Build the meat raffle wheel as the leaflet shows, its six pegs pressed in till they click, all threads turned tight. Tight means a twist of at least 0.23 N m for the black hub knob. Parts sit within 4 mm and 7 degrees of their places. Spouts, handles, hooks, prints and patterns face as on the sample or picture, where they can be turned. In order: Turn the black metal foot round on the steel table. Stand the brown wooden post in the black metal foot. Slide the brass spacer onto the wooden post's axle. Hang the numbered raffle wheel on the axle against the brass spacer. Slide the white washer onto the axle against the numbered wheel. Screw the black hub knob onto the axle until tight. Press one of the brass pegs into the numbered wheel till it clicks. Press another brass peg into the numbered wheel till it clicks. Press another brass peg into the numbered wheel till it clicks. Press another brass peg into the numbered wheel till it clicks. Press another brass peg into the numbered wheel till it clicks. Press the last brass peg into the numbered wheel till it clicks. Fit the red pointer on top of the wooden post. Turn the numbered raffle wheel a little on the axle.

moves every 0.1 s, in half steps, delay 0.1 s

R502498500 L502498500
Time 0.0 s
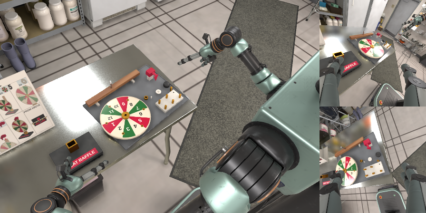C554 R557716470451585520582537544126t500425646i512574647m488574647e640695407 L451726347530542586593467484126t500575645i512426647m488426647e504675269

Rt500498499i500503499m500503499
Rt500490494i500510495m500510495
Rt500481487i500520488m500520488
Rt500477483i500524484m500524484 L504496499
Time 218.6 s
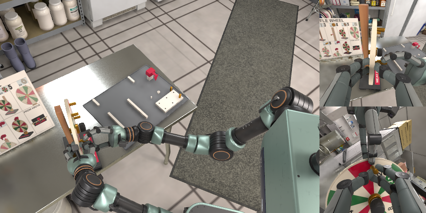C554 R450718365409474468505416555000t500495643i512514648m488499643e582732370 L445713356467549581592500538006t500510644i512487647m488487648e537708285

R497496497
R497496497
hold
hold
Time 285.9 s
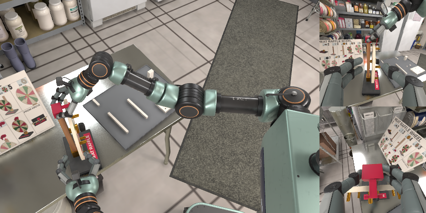C554 R428690379433570473463500593036t500473644i512526646m488526646e542676383 L451693336465525590593500536045t500532645i512469646m488470646e539717268

Rt500499500i500501500m500501500
R504496499t500498500i500502500m500502500
R508494500t500497500i500503500m500503500
R513490501t500493500i500508500m500507500
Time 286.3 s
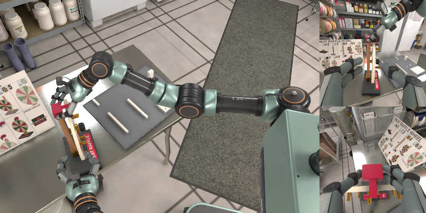C554 R428690380433570473463500593042t500470645i512529647m488529646e542676383 L451693336465525590593500536045t500532645i512469646m488470646e540717268

R520482506t500492500i500508500m500507500
R527474510t500495501
R539468518499498502500
R546472522497496507500m500502501
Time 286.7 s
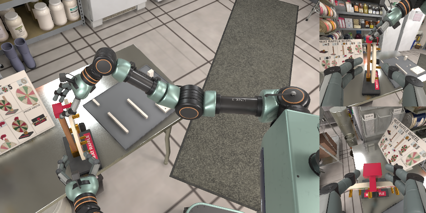C554 R432686381433569473463500593056t500463645i512536647m488535646e543678384 L451693336465525590593500536045t500532645i512469646m488470646e540717268

R548486528496492511500
R546506528496486517500t500499500
R544534531495484524500
R537556528496484528500
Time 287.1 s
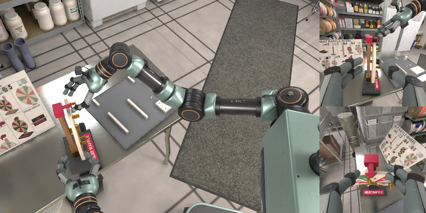C554 R441685386429562467457498590057t500462646i512537647m488537647e547689389 L451693336465525590593500536045t500532645i512469646m488470646e540717268

R532576523499484529500
R525586517501486531500
R521594511500490533500
R516592507500492535500
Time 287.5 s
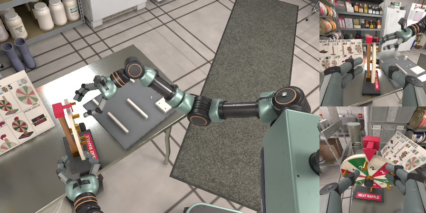C554 R447701390421546459449489585058t500462646i512537647m488537647e560708395 L451693336465525590593500536045t500532645i512469646m488470646e539717268

R515590503498496535500
R512582497498498535500
R513574495496502534500
R512562491494506534500
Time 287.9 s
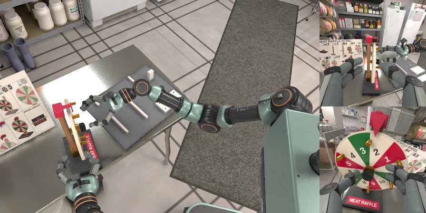C554 R449716391414528456450478584058t500462646i512537647m488537647e573721396 L451693336465525590593500536045t500532645i512469646m488470646e539717268

R511550487491508533500
R507534486492508529500
R497520486494506520500
R486510485497506513500
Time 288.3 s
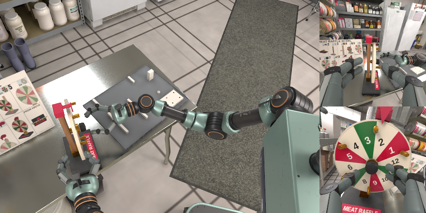C554 R450727389408504460461472588058t500462646i512537647m488537647e581728391 L451693336465525590593500536045t500532645i512469646m488470646e539717268

R478502485
R474498484
R474496486
R478496487
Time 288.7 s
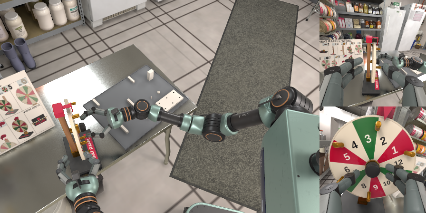C554 R445728386407500462464472589058t500462646i512537647m488537647e577727388 L451693336465525590593500536045t500532645i512469646m488470646e539717268

R484496492
R490498494
hold
hold
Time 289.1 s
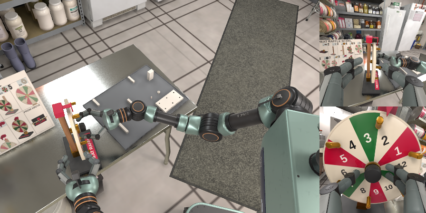C554 R442728385407500462464472589058t500462646i512537647m488537647e573724387 L451693336465525590593500536045t500532645i512469646m488470646e539717268

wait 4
R502496500
R500496500499500502500
R498496499
R495498497
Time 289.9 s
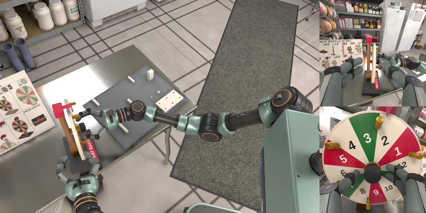C554 R441728385407500462464472589058t500462646i512537647m488537647e573724387 L451693336465525590593500536045t500532645i512469646m488470646e539717268

R495496497
R495496497498500499500
R497496497493500497500
R500496498486500495500
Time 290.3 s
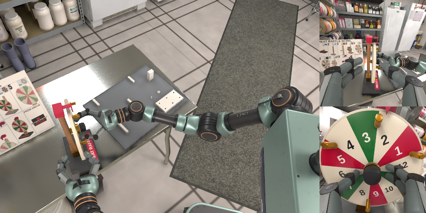C554 R440728384407500462464473589058t500462646i512537647m488537647e572723387 L451693336465525590593500536045t500532645i512469646m488470646e539717268

R500498498479500491500
R500498498473500488500
R500498498468500485500
R501498498466500485500t500501500
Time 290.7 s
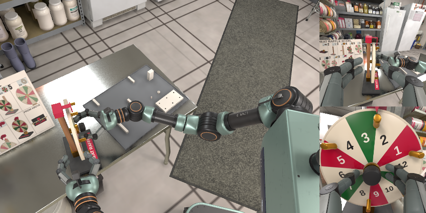C554 R439728384407500462463487592058t500462646i512537647m488537647e571723387 L451693336465525590593500536045t500532645i512469646m488470646e539717268

R501498498466500485500m500500499
R501498498465500484500
R501498498465500484500
R501496498466500485500
